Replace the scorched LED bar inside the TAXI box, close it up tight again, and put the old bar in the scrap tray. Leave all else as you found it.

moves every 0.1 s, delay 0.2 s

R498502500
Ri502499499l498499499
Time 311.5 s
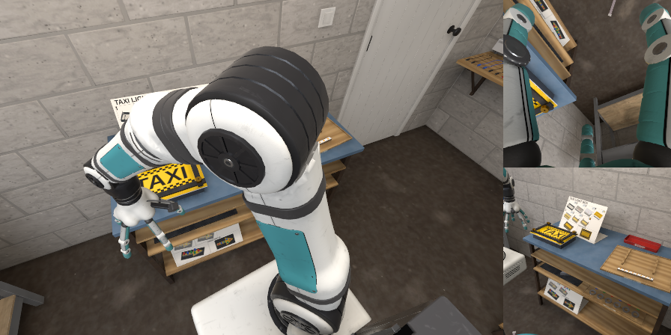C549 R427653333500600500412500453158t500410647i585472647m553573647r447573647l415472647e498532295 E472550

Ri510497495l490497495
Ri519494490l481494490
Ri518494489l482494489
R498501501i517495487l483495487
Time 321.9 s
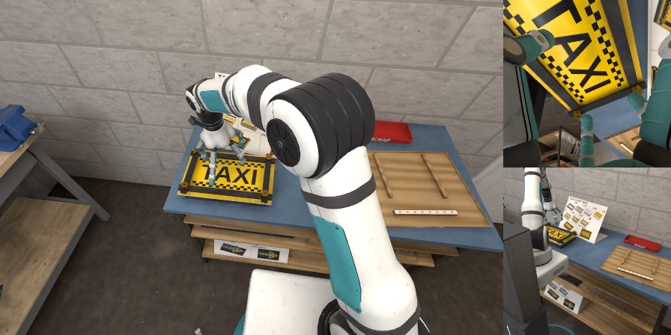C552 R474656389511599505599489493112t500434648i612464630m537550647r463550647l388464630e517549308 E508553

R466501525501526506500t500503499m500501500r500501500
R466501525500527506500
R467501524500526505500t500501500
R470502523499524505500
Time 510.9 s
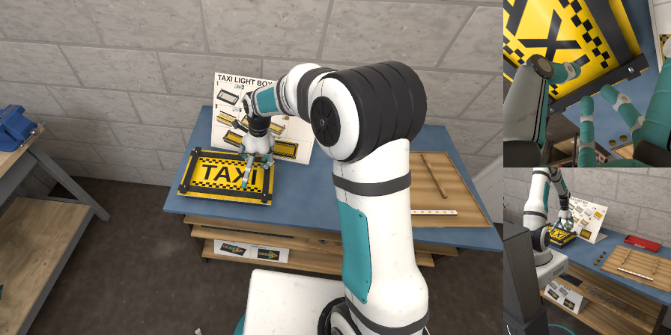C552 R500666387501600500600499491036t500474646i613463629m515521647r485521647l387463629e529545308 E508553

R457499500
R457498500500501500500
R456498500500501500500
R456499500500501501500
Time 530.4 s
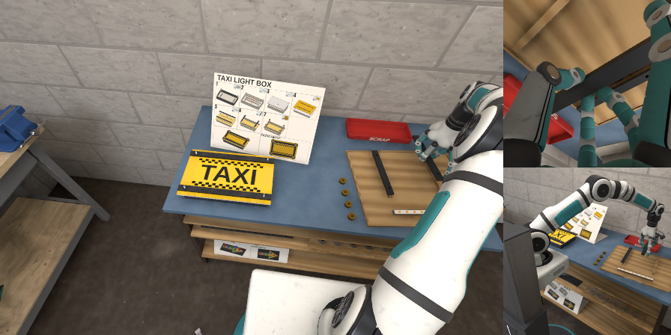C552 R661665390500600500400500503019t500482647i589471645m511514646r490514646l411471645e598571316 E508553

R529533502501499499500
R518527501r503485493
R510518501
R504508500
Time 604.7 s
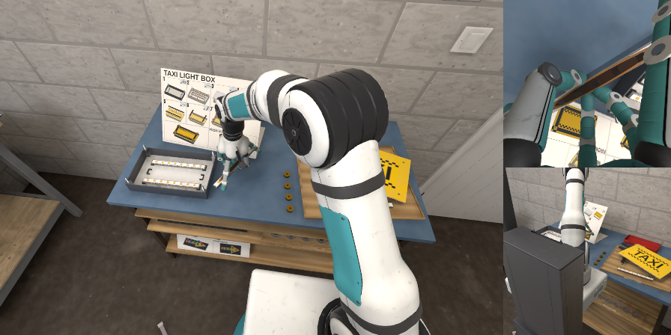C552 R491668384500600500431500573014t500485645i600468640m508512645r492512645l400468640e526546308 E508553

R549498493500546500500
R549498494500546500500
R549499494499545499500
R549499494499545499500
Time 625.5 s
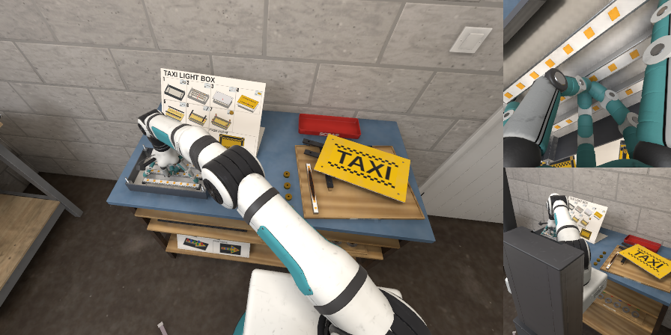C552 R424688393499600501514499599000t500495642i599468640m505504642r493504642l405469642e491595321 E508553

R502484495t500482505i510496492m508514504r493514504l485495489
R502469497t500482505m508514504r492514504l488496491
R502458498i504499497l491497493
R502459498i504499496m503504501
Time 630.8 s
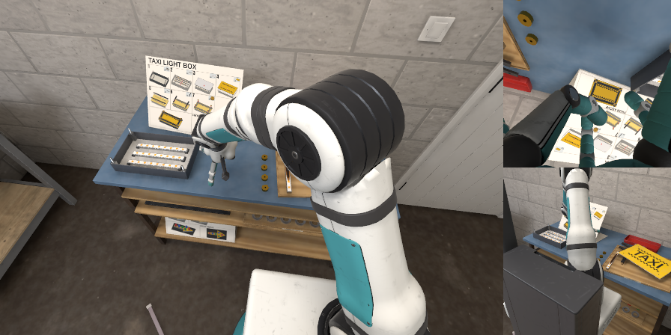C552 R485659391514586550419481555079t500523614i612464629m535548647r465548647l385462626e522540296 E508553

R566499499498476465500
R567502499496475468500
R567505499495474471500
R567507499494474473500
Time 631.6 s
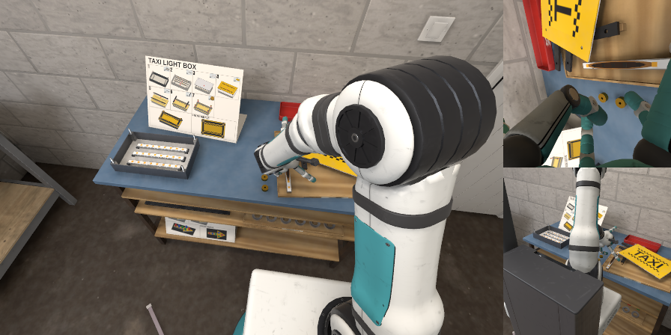C552 R541662390536567565423560480079t500523614i612464629m535548647r465548647l385462626e537535295 E508553

R565510499494476473500
R556515501497481475500
R544522504501486479500
R526524505505492486500
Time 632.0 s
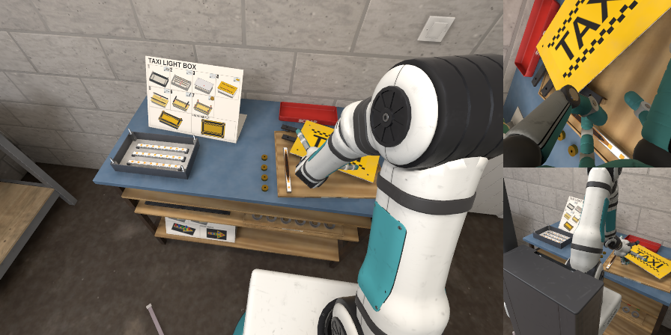C552 R567667390537560571463580452079t500523614i612464629m535548647r465548647l385462626e546538301 E508553

R511520505506497493500
R503511503
hold
R501499499501501500500
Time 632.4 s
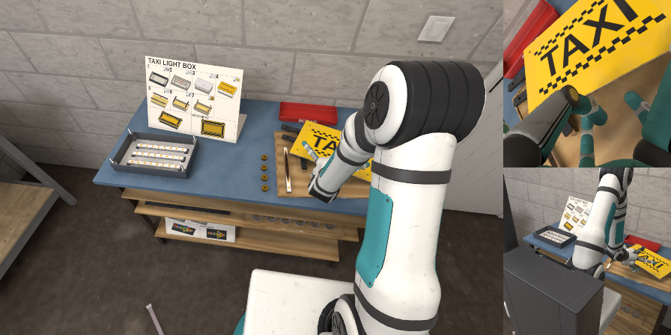C552 R574675392539551577477586454079t500523614i612464629m535548647r465548647l385462626e550546313 E508553

hold
R501500499501500500500
hold
R501499499
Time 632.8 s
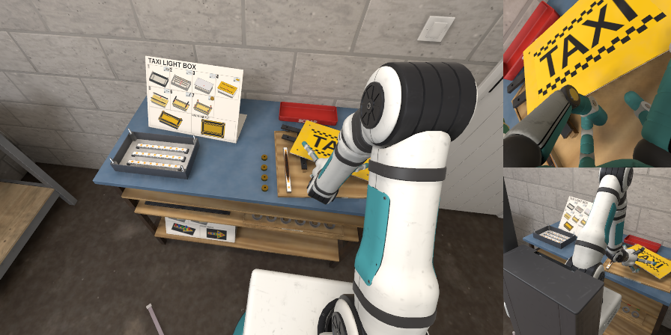C552 R574675392539550577477587455079t500523614i612464629m535548647r465548647l385462626e549547314 E508553

hold
R503501504502500499500
R506504510504500498500
R508506516507500497500
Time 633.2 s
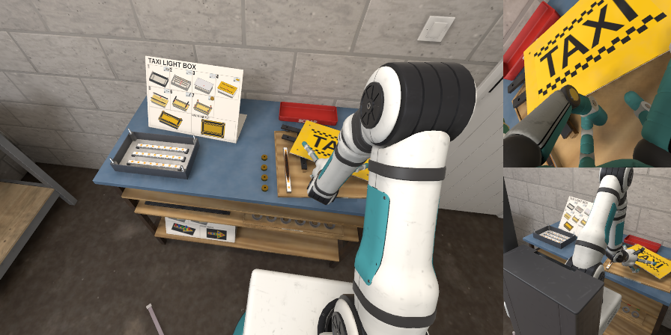C552 R574676393540549578478587456079t500523614i612464629m535548647r465548647l385462626e550547315 E508553

R509506518510500495500
R509504517512500494500
R509502515513500494500
R508500513511500495500
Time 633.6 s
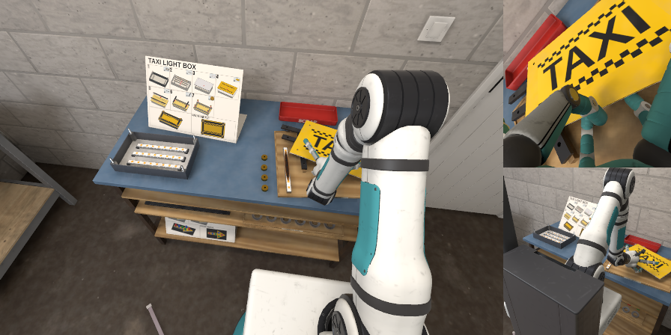C552 R578678401542536583484593468079t500523614i612464629m535548647r465548647l385462626e551557324 E508553

R508500512508500496500
R507499511506500497500
R506499510505500498500
R504499506503500499500
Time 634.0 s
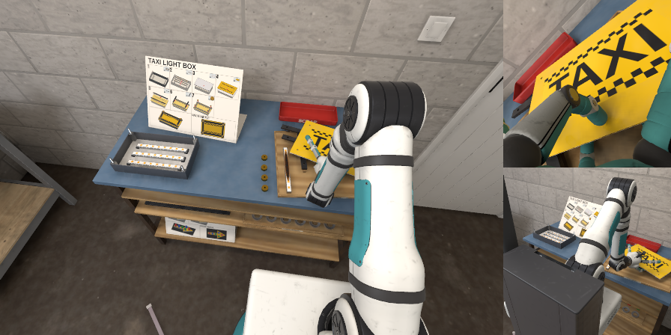C552 R581678406544522587490598480079t500523614i612464629m535548647r465548647l385462626e552564330 E508553

hold
R501499499
hold
Rm496495500r504495500
Rm489485500r511485500
Rm489485500r511485500
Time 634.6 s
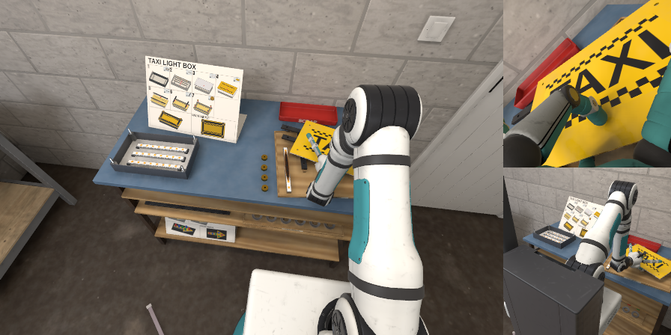C552 R582678408545519587491598483079t500523614i612464629m535548647r465548647l385462626e553566331 E508553

Rm490486500r510486500
Rm490485499r510486499
Rt500500495m490484498r510484498
Rt500500494
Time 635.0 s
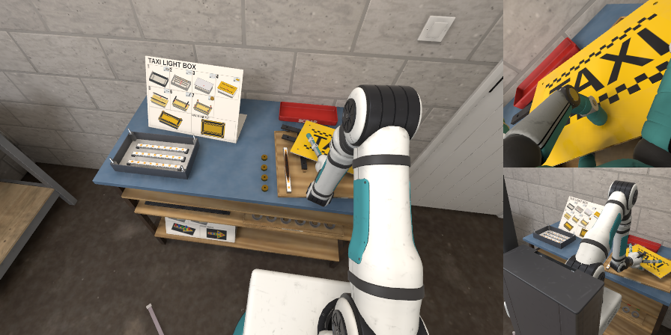C552 R582678408545520587491598482059t500522615i612464629m526537648r474537648l385462626e553566331 E508553

Rm493486497r507486497
Rt500503490m495487497r505487497
hold
hold
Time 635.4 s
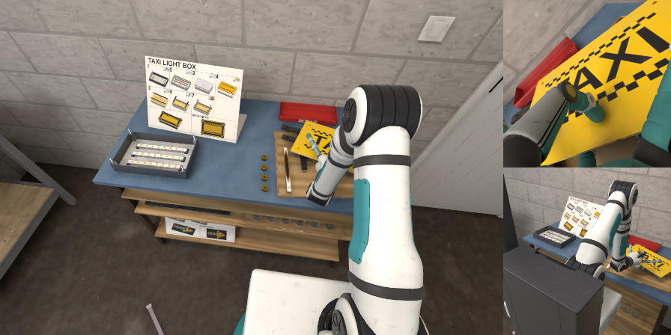C552 R582678408545520587491598482051t500518616i612464629m523533649r477533649l385462626e553566331 E508553

hold
hold
hold
hold
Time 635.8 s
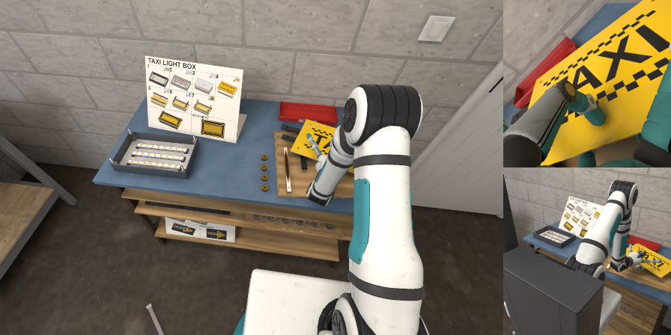C552 R582678408545520587491598482050t500519611i612464629m524532649r476533649l385462626e553566331 E508553

R500497499
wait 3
R501494499502500499500
R501488498
R500481498
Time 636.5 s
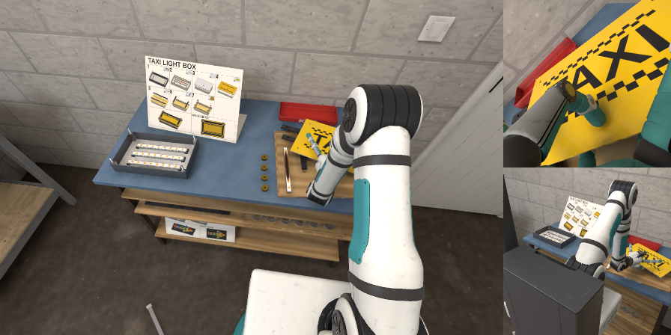C552 R582678408545520587491598482050t500519611i612464629m524532649r476532649l385462626e553566330 E508553

R497476497501499499500
R484475498
R471478497501499500500
R462481498501498500500
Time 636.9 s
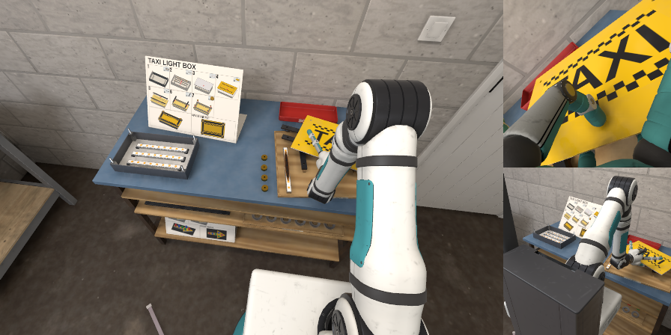C552 R580670408544519588492598483050t500519611i612464629m524532649r477532649l385462626e551559325 E508553

R459482497501497499500
R458483495
R457484491501498500500
R456489484501498500500
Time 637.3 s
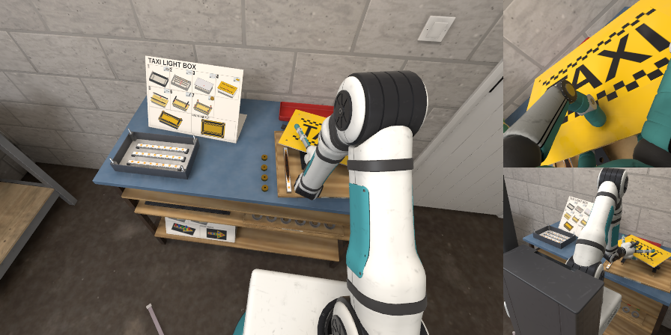C552 R564662407541519589493598483050t500519611i612464629m524532649r477532649l385462626e540553320 E508553

R456494477501497500500
R456497472
R456498470501498500500
R454499472500497500500
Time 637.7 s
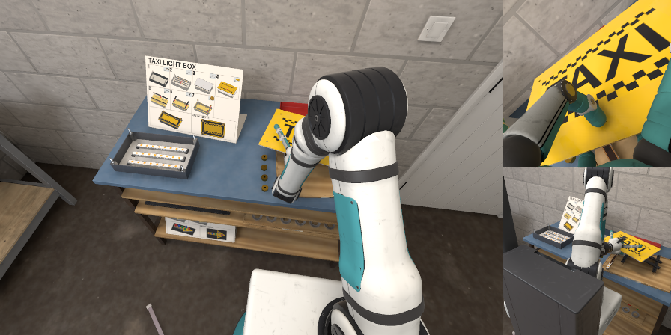C552 R545659400539519590493598482050t500519611i612464629m524532649r476532649l385462626e529549313 E508553

R452499477
R450499483501498500500
R448499488501497500500
R447499493500497500500
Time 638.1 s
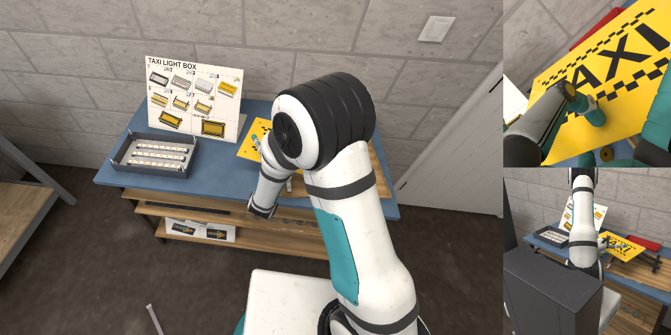C552 R524659390536520591493598482050t500519611i612464629m524532649r477532649l385462626e516549307 E508553

R447499497500497500500
R447498501501497500500
R447498504501496500500
R447498506500496500500
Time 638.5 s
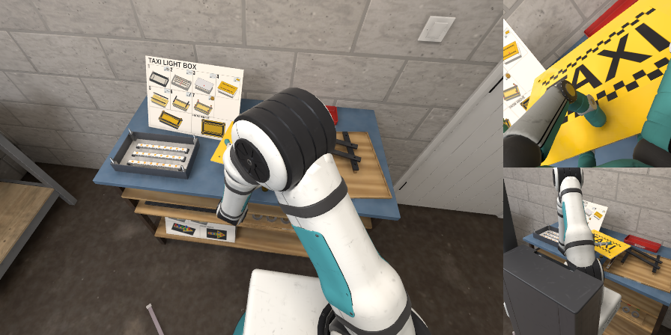C552 R501659388532520593494598481050t500519611i612464629m524532649r477532649l385462626e505552302 E508553

R448498507500497500500
R448498506501497500500
R447498506501496500500
R447498507500496500500
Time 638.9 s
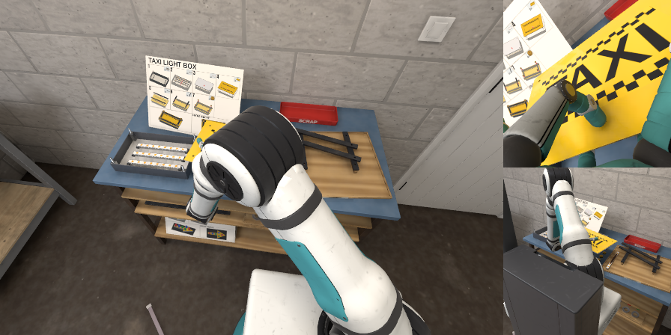C552 R478660391528521594495598480050t500519611i612464629m524532649r477532649l385462626e497558300 E508553

R447498507500497500500
R447498506501497500500
R448498506501496500500
R448498507500496500500
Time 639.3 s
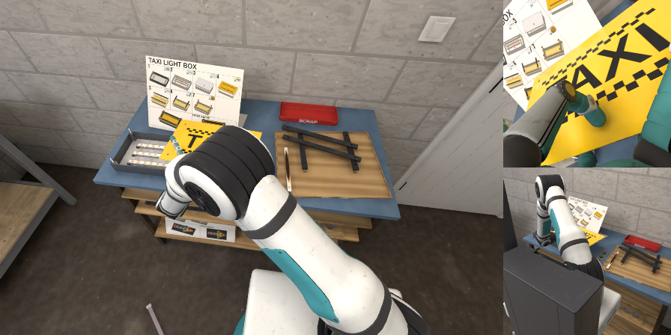C552 R455660395524521595496598479050t500519611i612464629m524532649r477532649l385462626e489566299 E508553

R448498507500496501500
R447498506
R448498506501496500500
R450497506501496500500
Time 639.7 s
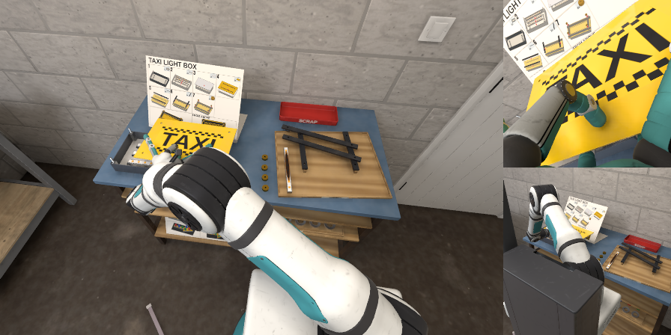C552 R432660398520522596496598478050t500519611i612464629m524532649r477532649l385462626e481577299 E508553

R455497506501497500500
R463497504501497500500
R471498503501497500500
R481497502
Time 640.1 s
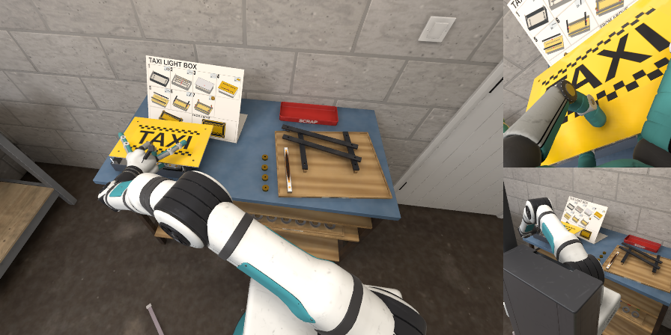C552 R411660401517522596497597478050t500519611i612464629m523532649r477532649l385462626e475591299 E508553

R488497501
R495497500
R499497499501499500500
hold
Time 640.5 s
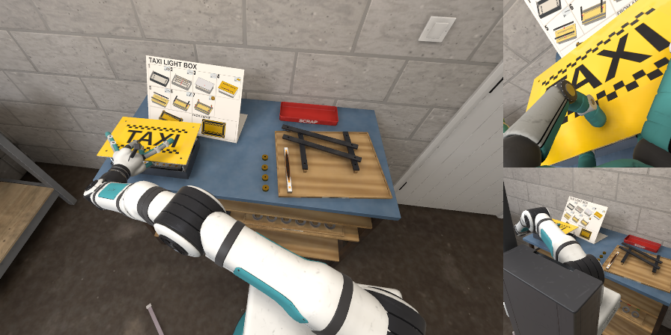C552 R403660403515522596497597478050t500519611i612464629m523532649r477532649l385462626e474598299 E508553

hold
R501503499499500501500
R501508500497500502500
R501510500497500502500
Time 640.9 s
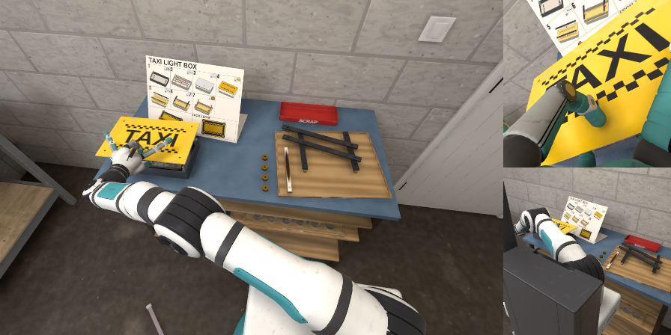C552 R403660403514523596498597477050t500519611i612464629m523532649r477532649l385462626e474598299 E508553

R501508499498501501500
hold
R501499499
R501497499
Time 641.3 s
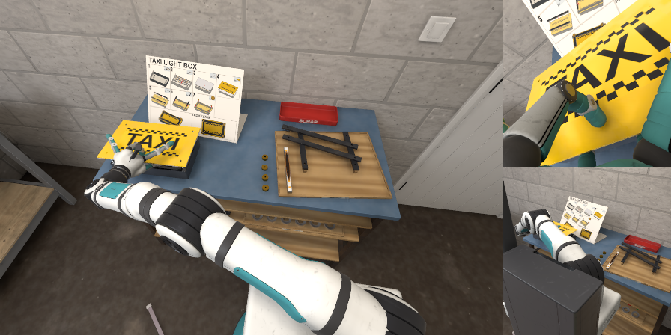C552 R403665403515528595495596473050t500519611i612464629m523532649r477532649l385462626e473600299 E508553

hold
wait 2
R502498498
hold
hold
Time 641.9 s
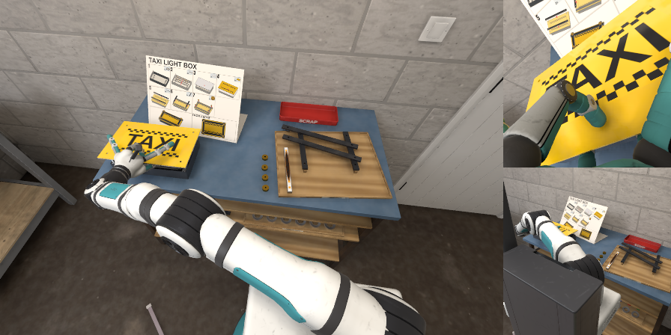C552 R403665403515528595495596473050t500519611i612464629m523532649r477532649l385462626e474601299 E508553

hold
R501498498
R501499498500500499500
R501501498
R501501499
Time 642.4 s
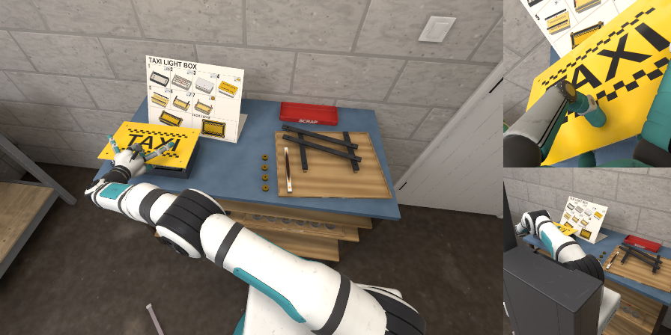C552 R403666403515528595496596472050t500519611i612464629m523532649r477532649l385462626e473601299 E508553

R502501499
R502500499
R502500498
R501499497
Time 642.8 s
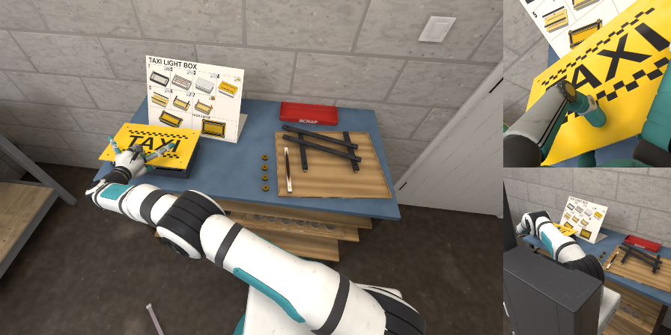C552 R403667403515529595496596472050t500519611i612464629m523532649r477532649l385462626e473602299 E508553

hold
R500498498
R500499498
R501500499
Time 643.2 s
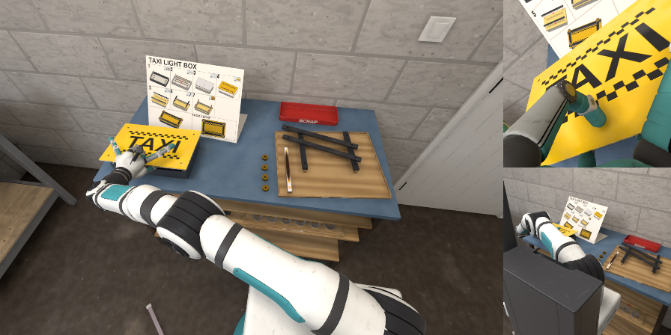C552 R403668403515528595496596472049t500519611i612464629m523532649r477532649l385462626e473602299 E508553

R502500499
R502500499
R502502498
R502503498
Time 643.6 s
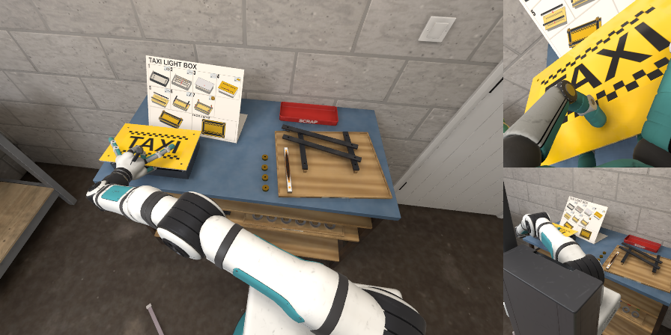C552 R403669403515528595496596472049t500519610i612464629m523531649r477531649l385462626e473603300 E508553

R501502498
R501502498
hold
hold
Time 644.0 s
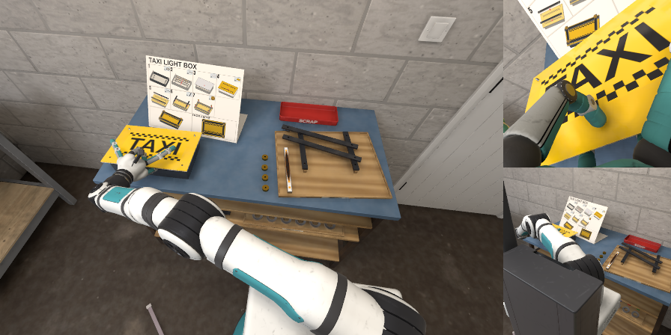C552 R403671403515528595496596472049t500519610i612464629m523531649r477531649l385462626e473605300 E508553

hold
R501497499499500501500
R501497499497500501500
R501497499496500501500
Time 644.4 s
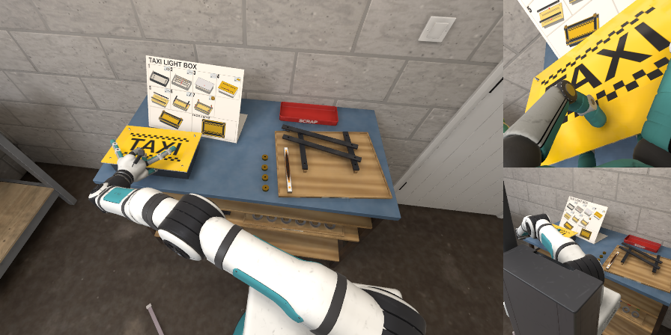C552 R403672403515529594496596471049t500519610i612464629m523531649r477531649l385462626e473605300 E508553

R501497499497499500500
hold
R502498498500500500500
hold
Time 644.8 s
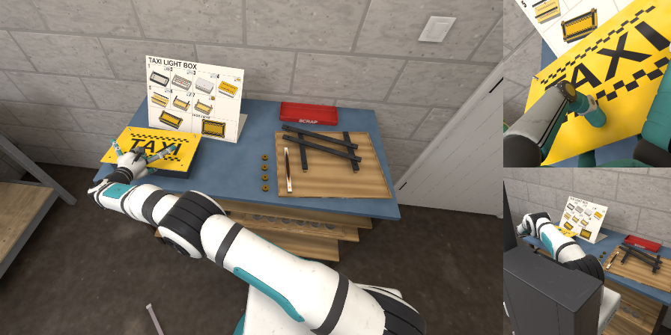C552 R403671404514534593495594466049t500519610i612464629m523531649r477531649l385462626e473603300 E508553

hold
R501497498t500495510m500499500r500499500
Rt500478529m500499500r500499500
Rt500474526m500499500r500499500
R501498499500500500500t500479512m499499500
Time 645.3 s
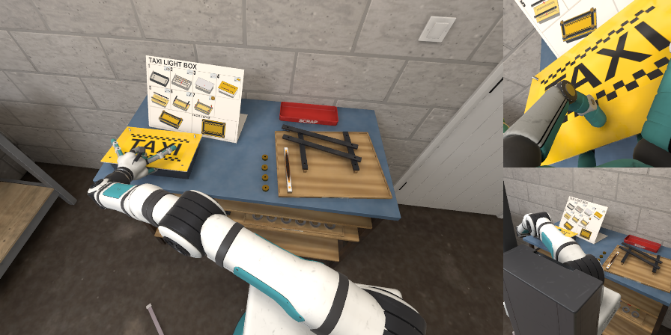C552 R403672403514534593495594466049t500517616i612464629m524532649r476532649l385462626e474603300 E508553

Rt500481505r501498499
Rt500476506m498498499
Rt500472507
Rt500471504
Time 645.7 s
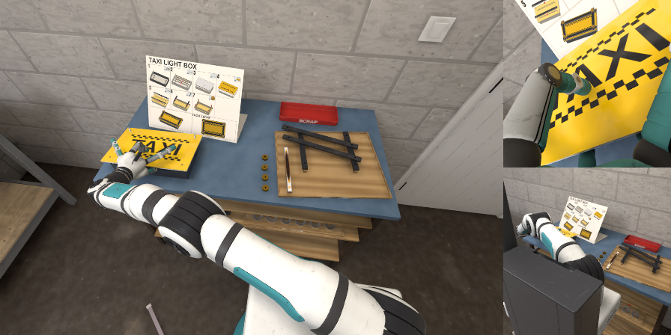C552 R403671404514534593495594466047t500487638i612464629m524533650r477533649l385462626e473603300 E508553

Rt500478502
hold
hold
hold
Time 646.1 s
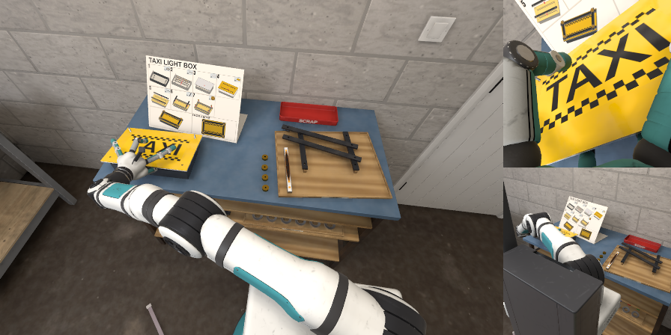C552 R403672404514534593495594466069t500454644i612464629m523533649r477533649l385462626e473603300 E508553

R501497495496500501500
R501497492493499502500
R500495490492499502500
R500497488493500501500
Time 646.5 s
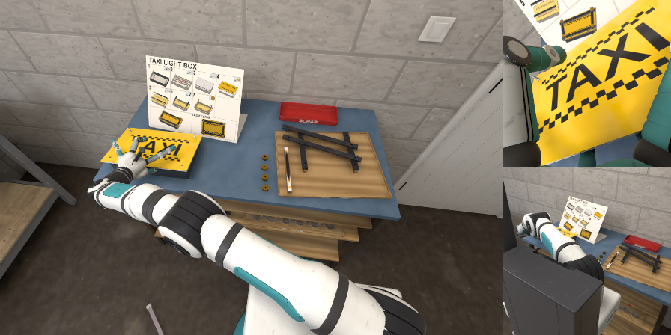C552 R403672403514538592495593463071t500451644i612464629m523533649r477533649l385462626e474600300 E508553

R500497488
R500498488497500500500
R500498488
R500498487498500501500
